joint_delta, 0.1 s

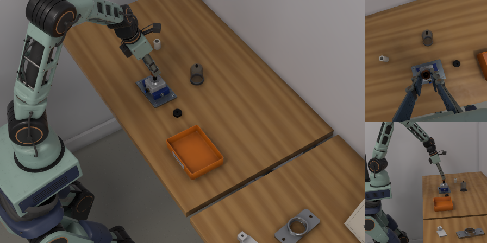R joints 26 18 41 122 -39 31 -128, 502 51 117, 32 -6 -94, -16 -99 1, 25. Torso joints 349. Camera -272 -1069 1499, 39 49 -78, 76 -65 -3

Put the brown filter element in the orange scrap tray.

R547466535490563529440475
